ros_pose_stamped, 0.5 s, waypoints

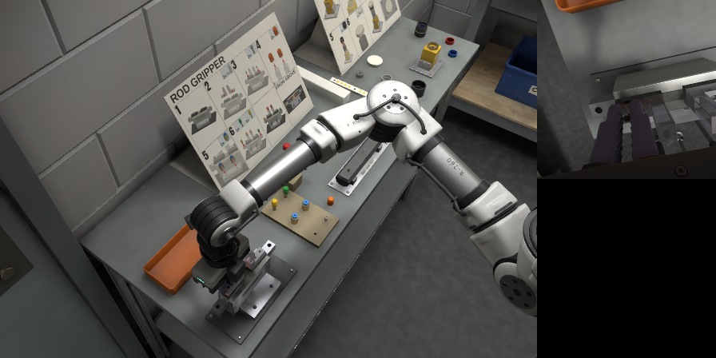R 591 390 989, -1 0 -100, 34 -94 0, 10. Base. Camera 200 556 1854, 51 -35 -78, -57 -82 0
pose: {position: {x: 0.5915, y: 0.3898, z: 0.9888}, orientation: {x: -0.985, y: -0.172, z: 0.004, w: 0.002}}
gripper: {position: 0.0100}
base: {forward: 0.0000, left: 0.0000, turn_left: 0.000}

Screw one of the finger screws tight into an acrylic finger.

pose: {position: {x: 0.5743, y: 0.3832, z: 0.9884}, orientation: {x: -0.985, y: -0.170, z: 0.003, w: -0.001}}
gripper: {position: 0.0099}
base: {forward: 0.0002, left: -0.0002, turn_left: -0.001}
